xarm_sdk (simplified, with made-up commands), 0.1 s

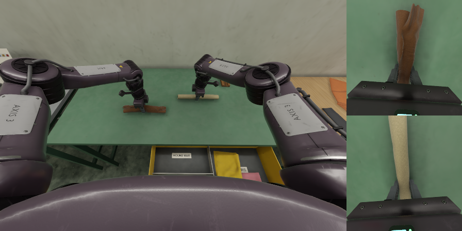R 681 -162 898, 16 0 -99, -99 0 -16, 28. L 577 189 897, 0 0 -100, 100 -4 0, 27. Base. Head 0 56. Camera 132 0 1491, 55 0 -83, 0 -100 0
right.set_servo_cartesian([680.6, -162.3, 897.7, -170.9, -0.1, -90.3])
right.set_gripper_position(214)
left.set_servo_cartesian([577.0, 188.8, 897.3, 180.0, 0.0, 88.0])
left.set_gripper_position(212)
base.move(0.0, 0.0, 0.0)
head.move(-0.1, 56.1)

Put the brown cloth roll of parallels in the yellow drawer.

right.set_servo_cartesian([679.6, -161.8, 906.8, -170.7, -0.1, -90.3])
right.set_gripper_position(140)
left.set_servo_cartesian([576.5, 188.0, 905.9, 179.8, 0.1, 88.0])
left.set_gripper_position(136)
